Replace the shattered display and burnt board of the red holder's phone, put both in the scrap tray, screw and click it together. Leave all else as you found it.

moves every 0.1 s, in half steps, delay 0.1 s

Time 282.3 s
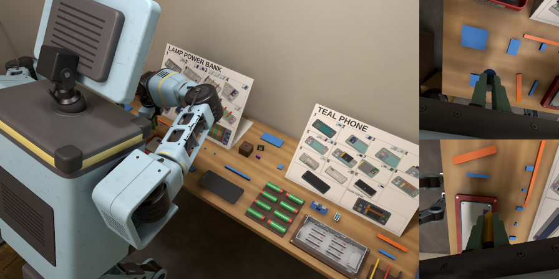C548 R440751493500600500549500587013e492672441 L400752524500600499581500441010e325696511

R500504498496618499500e494488501
R500504498498616500500
R500504498498618500500
R500504498498616500500e494494503
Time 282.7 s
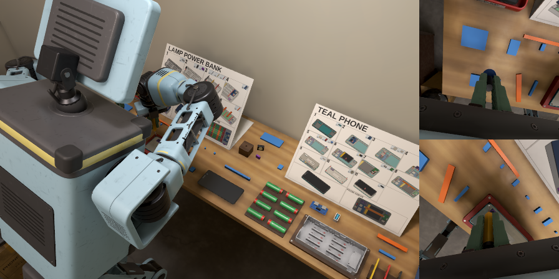C548 R440751493500600500595500530013e491670441 L400752525500600499581500441010e325696511

R500504498498616500500
R498504498498618500500e492490503
R500504498498618502500
R500504500498616502500e492490503
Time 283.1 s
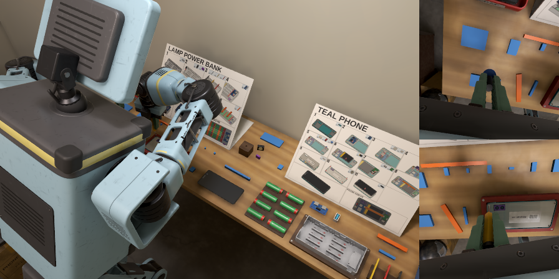C548 R440751493501600500585499448013e490669441 L400752524500600499581500441010e325696511

R498504500498616502500
R498504500498610500500e490488503
R498504500498568500500
hold
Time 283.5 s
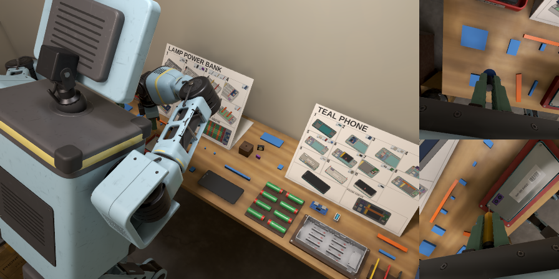C548 R440751493501600500512499401013e488666442 L400752524500600499581500441010e325696511

R498504498500506500500
hold
R500504500500500502500
hold
